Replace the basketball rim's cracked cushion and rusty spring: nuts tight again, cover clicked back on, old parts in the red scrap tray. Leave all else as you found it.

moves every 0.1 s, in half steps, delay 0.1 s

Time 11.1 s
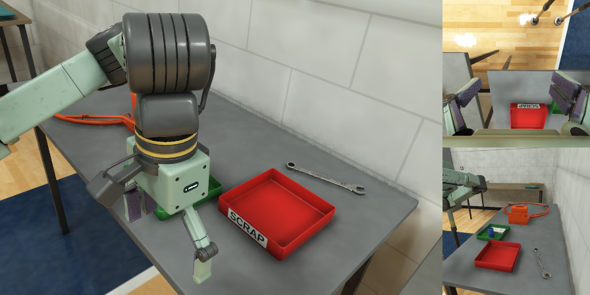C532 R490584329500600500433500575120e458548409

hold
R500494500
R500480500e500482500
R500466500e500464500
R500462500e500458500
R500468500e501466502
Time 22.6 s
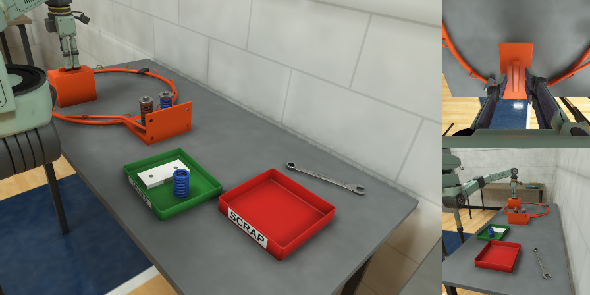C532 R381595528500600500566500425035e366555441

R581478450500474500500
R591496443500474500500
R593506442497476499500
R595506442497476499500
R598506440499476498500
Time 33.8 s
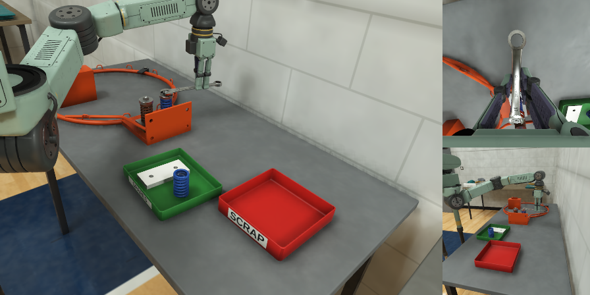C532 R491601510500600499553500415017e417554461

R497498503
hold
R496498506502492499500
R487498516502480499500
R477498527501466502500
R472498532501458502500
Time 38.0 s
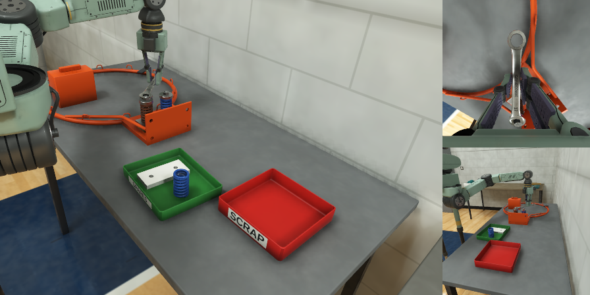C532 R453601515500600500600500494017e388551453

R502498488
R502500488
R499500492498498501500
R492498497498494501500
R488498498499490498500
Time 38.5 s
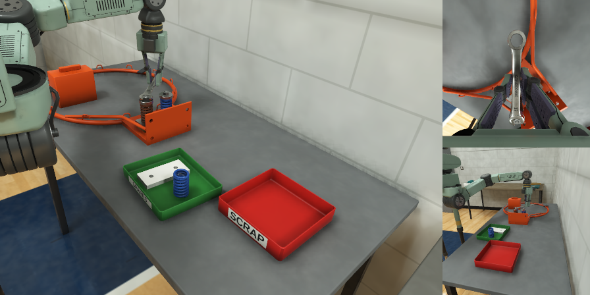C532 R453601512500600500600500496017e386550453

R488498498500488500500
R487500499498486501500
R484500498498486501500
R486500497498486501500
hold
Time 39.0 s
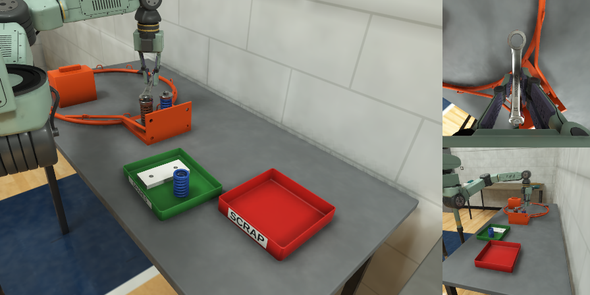C532 R451601512501600500600499504017e384550452

hold
hold
R479498496500480500500
R463498494500464500500e472500486
R458498490498460501500
R460500487498460501500
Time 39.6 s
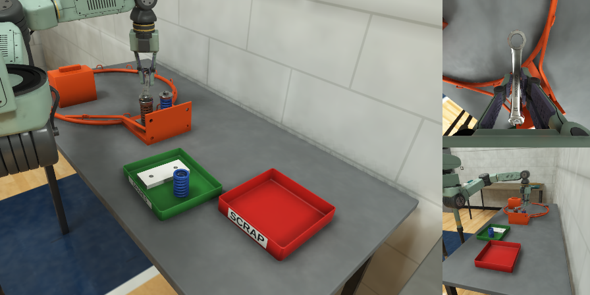C532 R447601512501600500598499517017e381550450

R461500484498460501500
R464498483498462501500
R465498480498464501500
R469498479498464501500
R470500476498464501500
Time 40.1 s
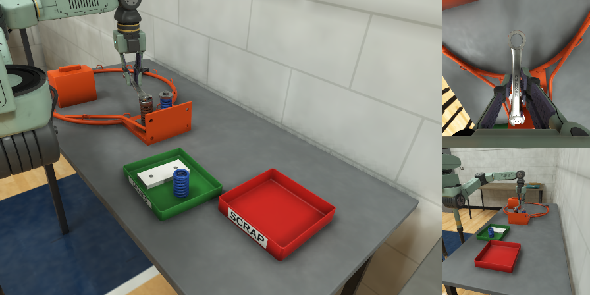C532 R437601508501600501586499552017e372548444

R472500475498464501500
R473500473498464501500
R478498475498468501500
R488498481498480501500
hold
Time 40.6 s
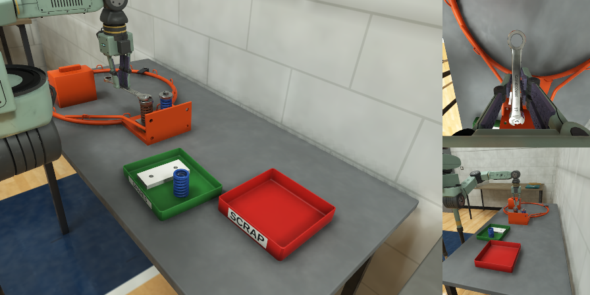C532 R429601501501600500562499578017e365544436

hold
hold
R497500503
R491498508499506498500
R481496512
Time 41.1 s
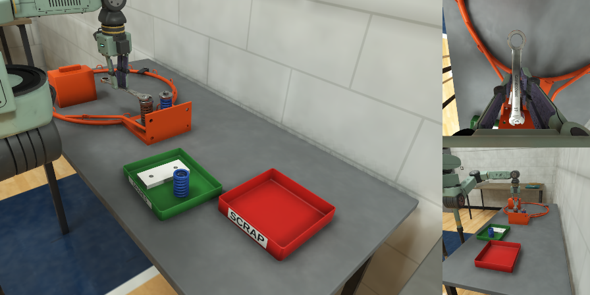C532 R428601500500600500560500580017e365544436

R477490512
R491476504
R517464493
R558474473501498502500e520496515
R593492458500496500500e529514531
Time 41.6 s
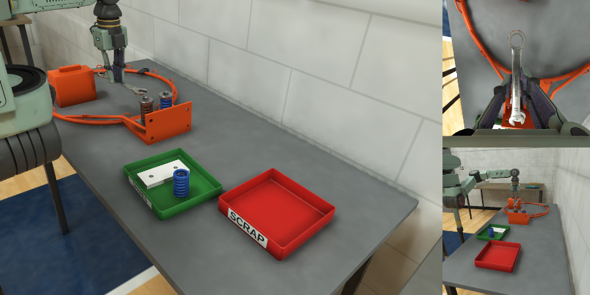C532 R427596501501600500562500578017e365542435

R609502450500496500500e539508535
R607502451e549494533
R607500451500498500500e556490533
R607500451499496498500e558506538
R609502450499496498500e565518544
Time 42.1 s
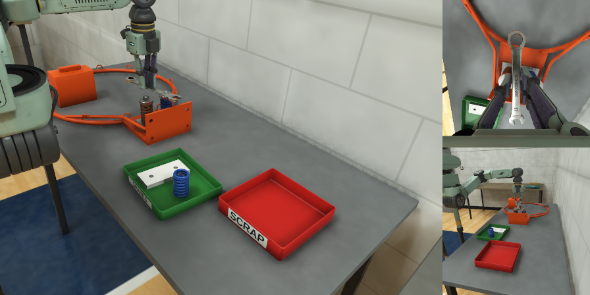C532 R454595489500600501560500580017e376542444

R606502452499496498500e571508537
R607500451e578494529
R607502451499498498500e585490524
R607504451500496500500e589490520
R609508450500496500500e593496519
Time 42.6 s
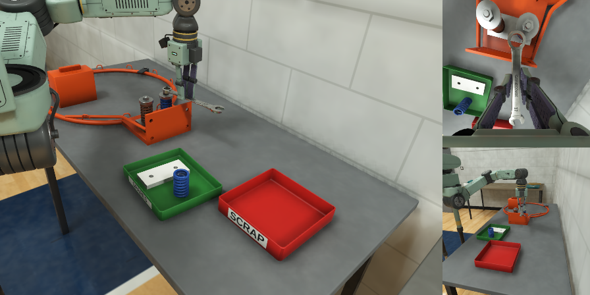C532 R484596476500600500557500582017e397543454

R606512452499496498500
R606516452
R606520452501498497500
R606520452501496497500
R604520453
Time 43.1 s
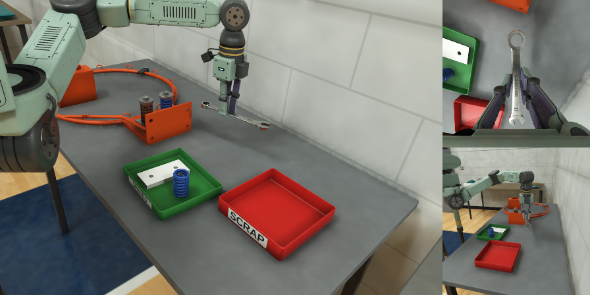C532 R514600462500600500554500584017e424543457

R607522451499498498500
R606522454500496500500
R605520455
R607520451501496497500
R607522451
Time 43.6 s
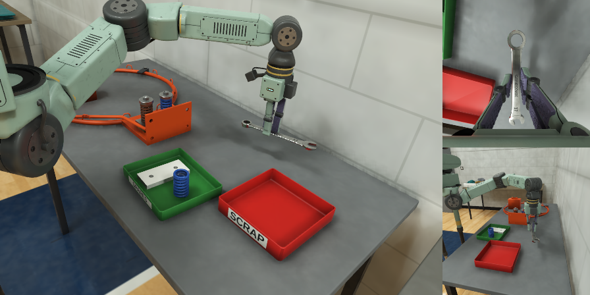C532 R544606449499600500551501586017e454546452

R605520455501498497500
R601522456501498497500
R577536467501496497500
R550548479
R523558492
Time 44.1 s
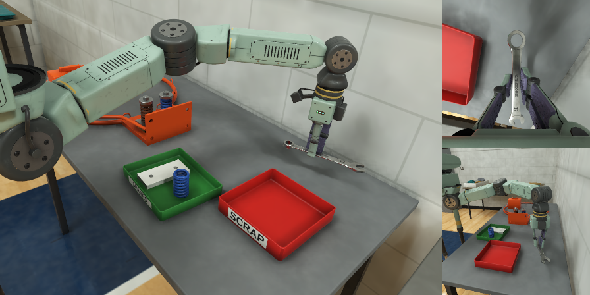C532 R571613437500600500548500588017e481554438

R506562499
R499554503
R497540503
R499522503
R500508500500500500521
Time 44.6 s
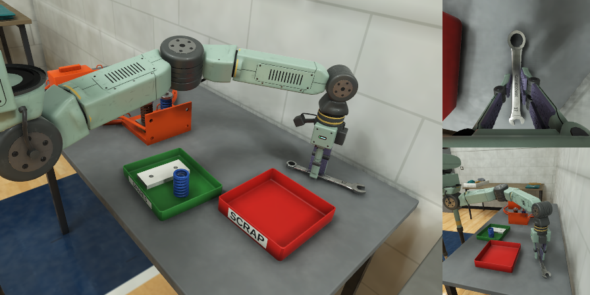C532 R574628436500600500548500588017e483562437

hold
hold
hold
hold
hold
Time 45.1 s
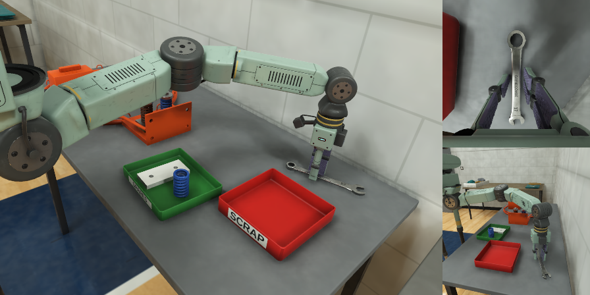C532 R574628436500600500548499588033e483562437

hold
hold
R500476500
R498448501500506500490
R485436506500538500500
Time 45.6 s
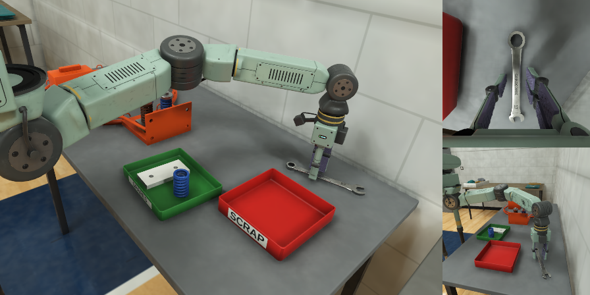C532 R574625436500600500549499587038e483561437

R467444514500572500500
R446464521498586501500
R428478529500590500500
R422484532500588500500
R420484532501592502500
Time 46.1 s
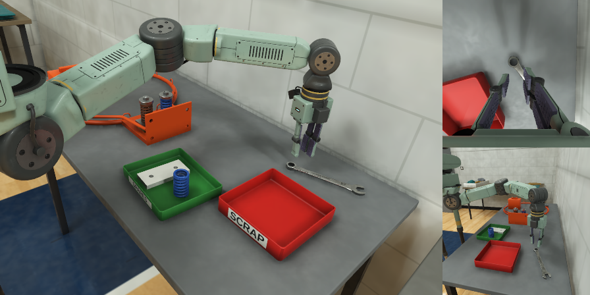C532 R560614441501600500594499535028e471554445

R421484530499590503500
R419484531499592503500
R420484532498592501500
R420484532498592501500
R420484532499592503500
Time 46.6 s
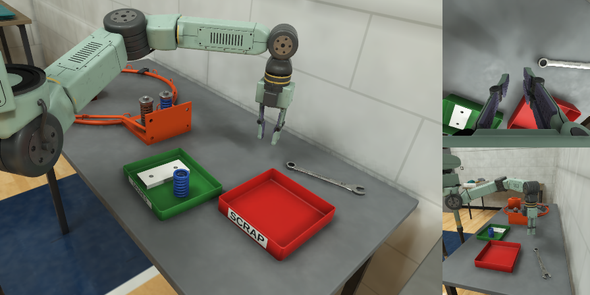C532 R538609450501600500587499451028e450552456

R419484531501592502500
R423486529500590500500
R420484532499592503500
R422484532499590503500
R422486532501590502500
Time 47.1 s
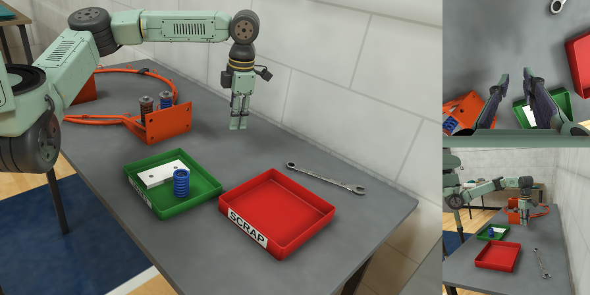C532 R516605458500600500518500402028e428554461

R422484532500590500500
R422484532498592501500e426498495
R424484531499590503500e428490490
R422484532501590502500e432496488
R421484530501592502500e429488483
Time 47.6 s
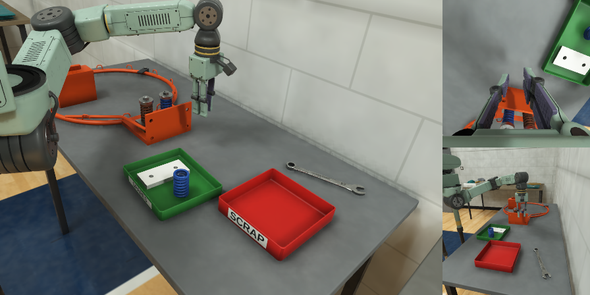C532 R494600466500600500437500422028e407555460

R419484531501592502500e430488480
R420484532500592500500e432482475
R422486532498592501500e435494476
R419484531499592503500e441492473
R424484531501590502500e442496473
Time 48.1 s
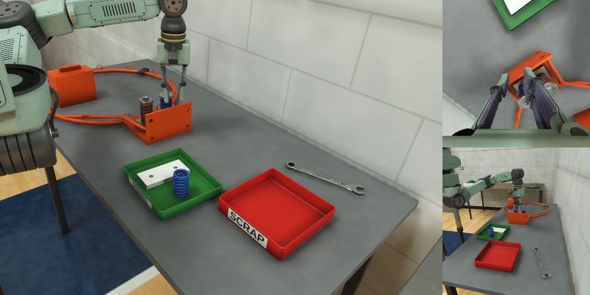C532 R472596475500600500400500499028e388553454

R424484531500590500500e444486467
R426490530500592500500e450492469
R446508521501586502500
R466528512501574502500
R483538507501546502500
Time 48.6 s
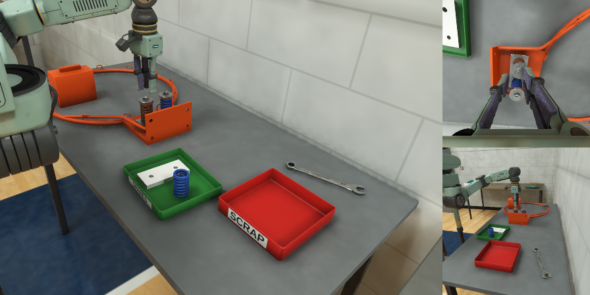C532 R454595482500600500432500573028e374553447

R496534502
R502520499500502500500
R502510499
hold
hold
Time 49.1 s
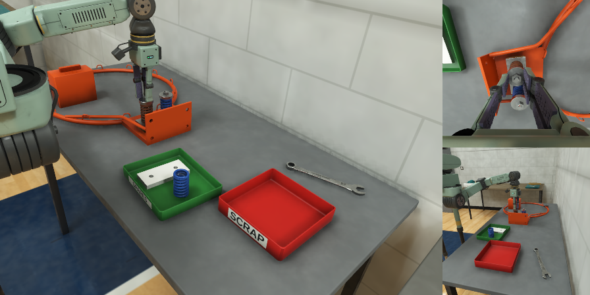C532 R453601482500600500442500581028e372559447

hold
R500500500500500500484
R500500500500492500500
R498500501500452500500
R498498501500410500500
R500498500500390500500
R500498500500386500500e502462488
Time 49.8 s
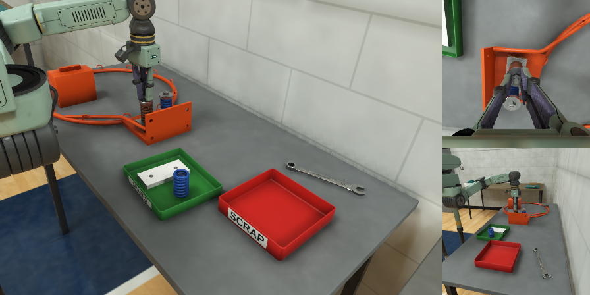C532 R453601482500600501417500556017e371556446

R500498500500386500493
R500498500500384500504
R500498500500386500500
R500498500500388500500
R500498500500386500500e498492496
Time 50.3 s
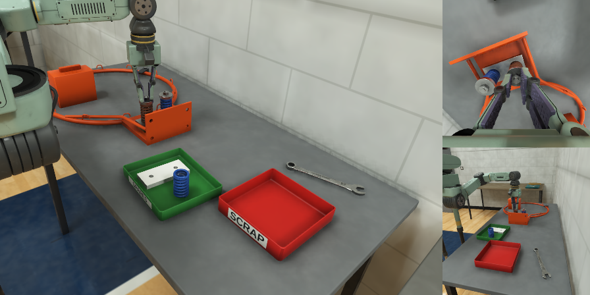C532 R453601482500600500412500453016e372547443

R500498500500386500500
R500498500500384500500e499506503
R500498500500386500500
R500498500500386500500e498504501
R500498500500386500500e497502499
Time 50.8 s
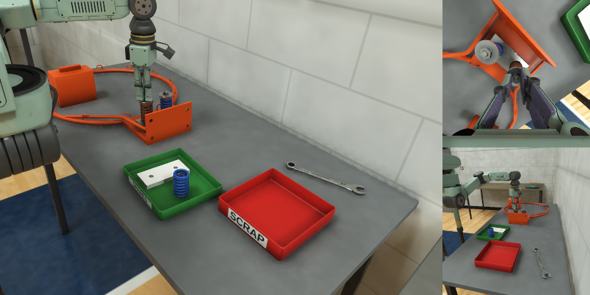C532 R453601482500600499501499400016e372545442

R500498500500388500500e499498498
R500498500500386500500e500500500
R500498500500386500500e499496498
R500498500500386500500e500500500
R500498500500386500500e499498498
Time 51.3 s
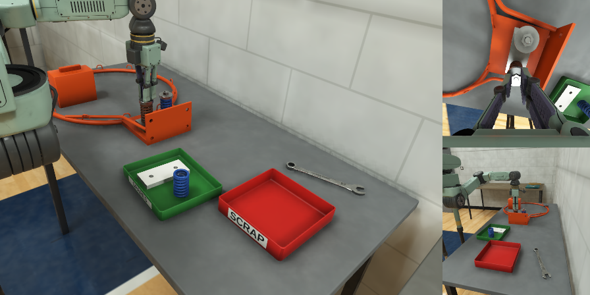C532 R453601482500600500588499453016e372545442

R500498500500388500500e499506503
R500498500500384500500
R500498500500388500500e503500501
R500498500501386502500e501504502
R500498500500386500500e501504502
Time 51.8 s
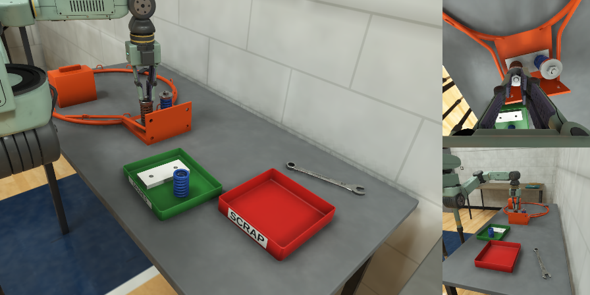C532 R453601482500600500583500556016e371545442

R500498500500386500500e502496499
R500498500500396500510
R500498500500432500508
hold
hold
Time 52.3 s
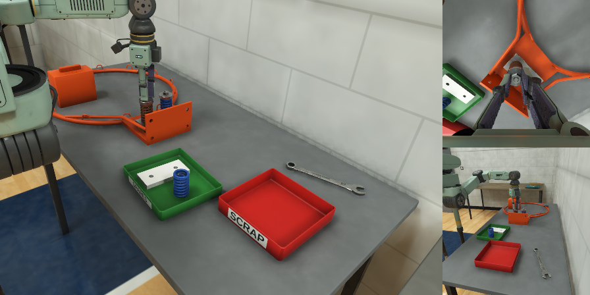C532 R453600482500600500504500600023e372542441

R500500500500508500500
R500500500500548500500
R500500500500592500500e495536513
R500502500500612500500
R500502500500614500500
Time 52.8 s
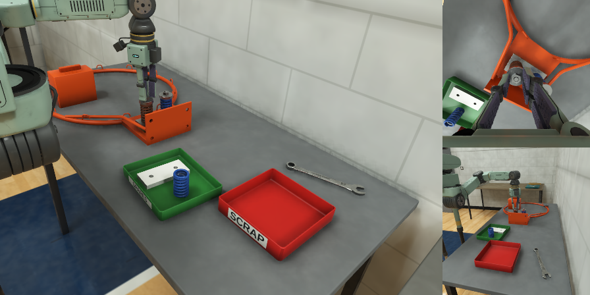C532 R453600482500600500538500593025e371546443

R500500500500614500500
R502500499500616500500
R502500499501614502500
R500500500501614502500e501504502
R500500500500612500500
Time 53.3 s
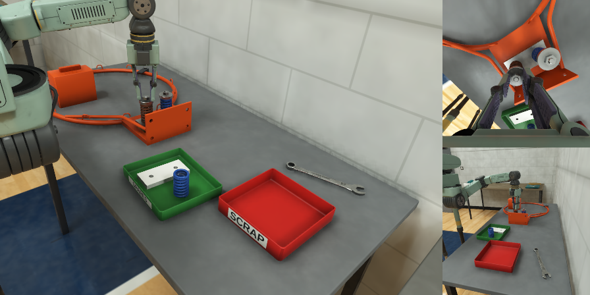C532 R453601482500600500600500509025e371555446

R498500501500614500500e498506501
R500500500500614500500e499494498
R500500500500614500500
R500500500500616500500e499496498
R500502500500616500500e498492496
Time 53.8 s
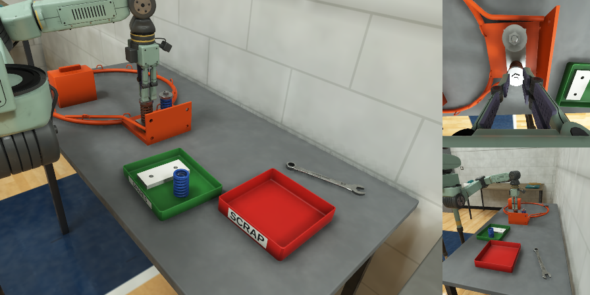C532 R453600482500600500555500416025e371556446

R500500500500616500500
R500500500500616500500e500500500
R500500500500612500500e499494498
R499498498500614500500e500500500
R500500500500616500500e499496498
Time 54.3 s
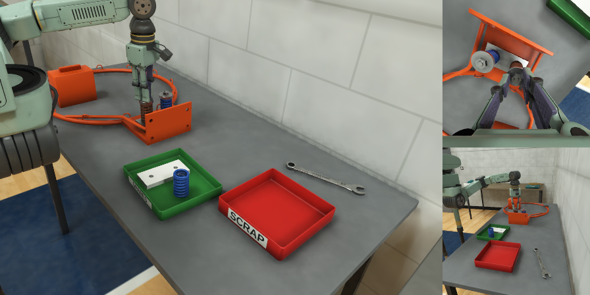C532 R453601482500600500451500413025e371555446

R501502502500614500500
R500500500500612500500e501504502
R500500500500614500500e501490497
R498500501500616500500
R500500500500608500487
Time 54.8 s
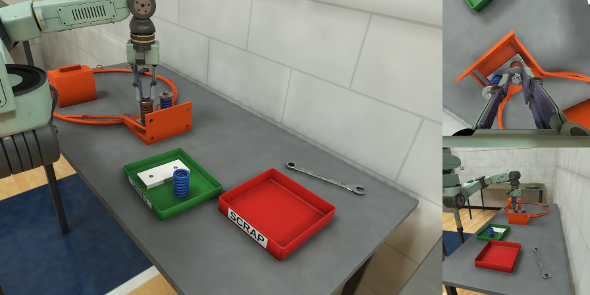C532 R453601482500600500400500502025e371555446

R500500500500564500500
R500500500500524500500
hold
hold
R500500500501498502493
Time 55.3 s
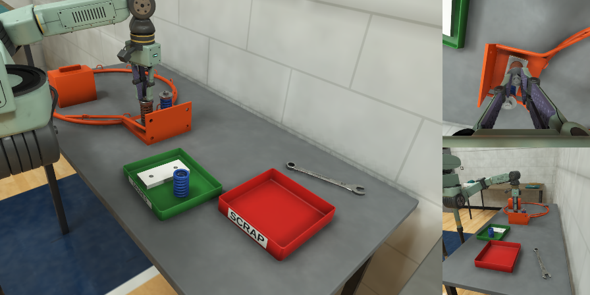C532 R453601482500600500415500553017e372558447

R500500500501490502504
R500500500500450500500
R500500500500408500500
R500500500500390500500
R498498501500384500500
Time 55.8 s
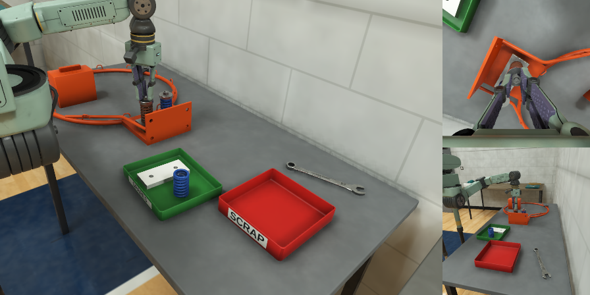C532 R453601482500600500402500519016e372556446

R498498501500386500500e501460487
R498498501500386500500
R500498500500386500500
R500498500500386500500e503478492
R500498500500386500500e501492497
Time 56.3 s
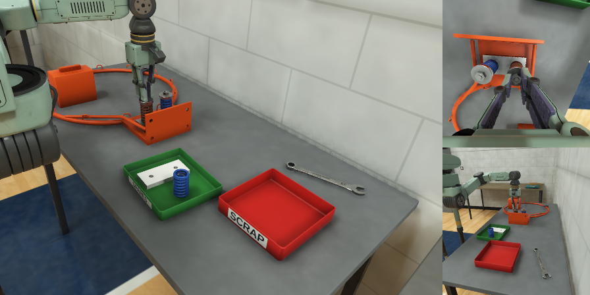C532 R453601482500600500438500422016e372546443

R500498500500386500500e501504502
R499498498500384500500e501504502
R499498498500384500500e502496499
R499500498500384500500e500500500
R499498498500384500500
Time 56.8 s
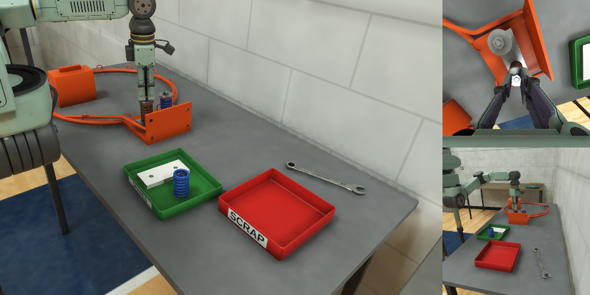C532 R453601483500600500540500408016e372545442

R500500500498388501500e501502502
R500500500500386500500e501502502
R502498499500386500500e499508503
R502498499500386500500
R502500499500386500500e500500500
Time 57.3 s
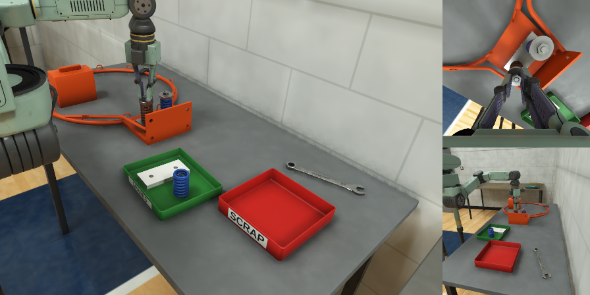C532 R453600482500600500600500494016e372545442

R502500499500384500500e498502501
R502500499500384500500e500500500
R502500499500388500500e500500500
R502500499500386500500
R503500501500394500500
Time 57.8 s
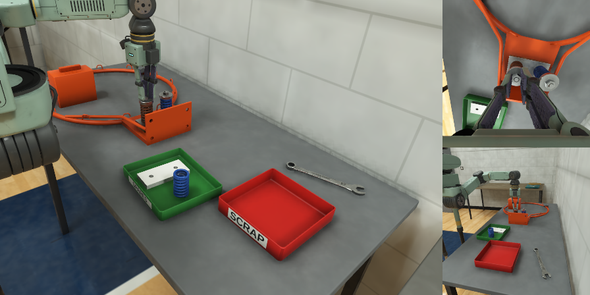C532 R452600482500600500551500586016e372545442

R501500502500432500500e503480492
R501500502502476499500
hold
hold
R501500502500500500510
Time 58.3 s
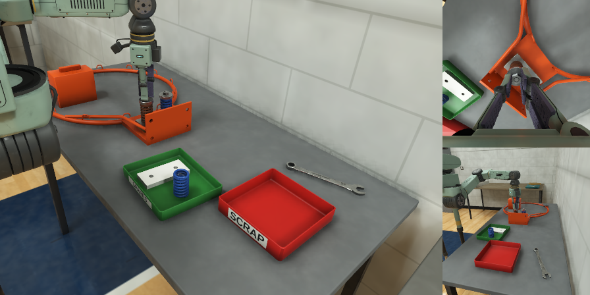C532 R453600482500600500502500600016e372541441

R501500502500500500509
hold
hold
R500500500500510500500
R500500500500550500500
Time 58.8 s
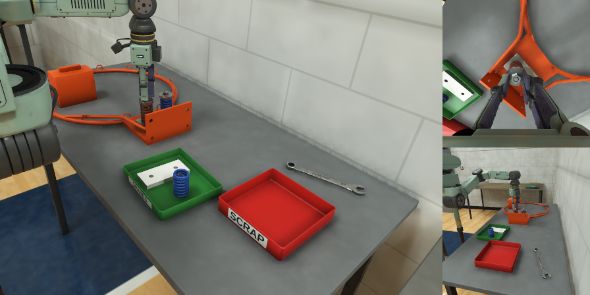C532 R453600482500600500502500600025e373541441

R500500500500592500500
R500500500500610500500
R500500500500614500500
R500500500500616500500e497540514
R500500500500614500500
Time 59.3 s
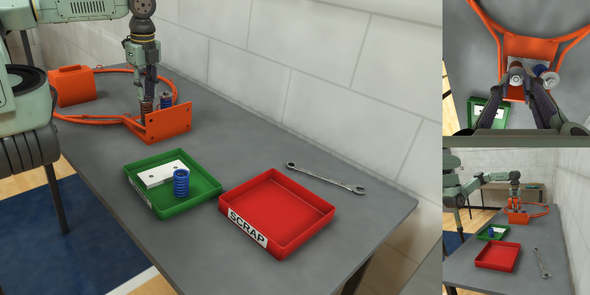C532 R453600482500600500573500568025e372548443

R502500499500612500500
R500500500500612500500
R499500498500616500500e500502500
R500502500500614500500
R500500500500612500500e499494498
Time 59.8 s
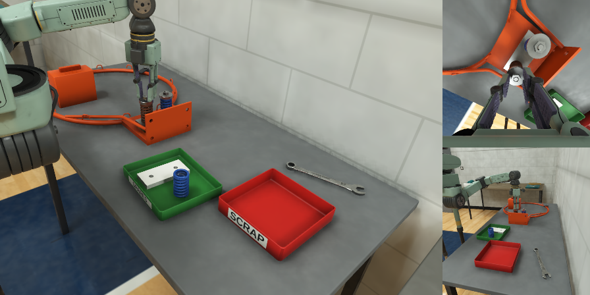C532 R453600482500600500594500466025e371555446

R500500500500614500500e499492498
R500500500500614500500
R500500500500614500500e500500500
R500500500500614500500e498492496
R500498500500616500500e500502500
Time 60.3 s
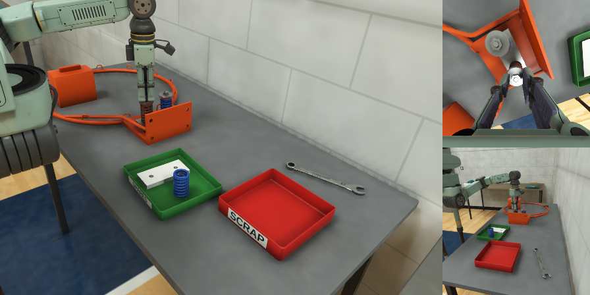C532 R453600482500600500515500401025e372555446

R500500500500616500500e499498498
R500502500500614500500
R500500500500616500500e499494498
R500500500500616500500e499492498
R498500501500614500500
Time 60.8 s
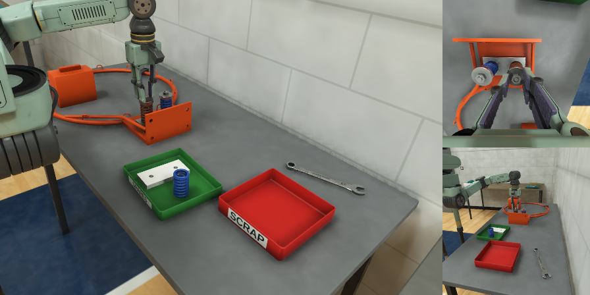C532 R453600482500600500419500442025e372555446

R500500500500616500500e500500500
R500500500500614500500e502496499
R500498500500606500487
R500500500500566500500
R500502500500522500500
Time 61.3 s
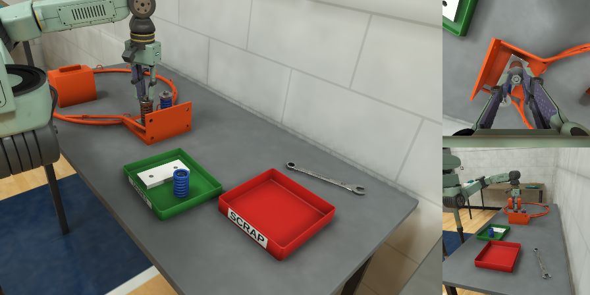C532 R453600482500600500410500544024e372556446

hold
R500500500500500500492
hold
R500500500500492500500
R501500502500450500504
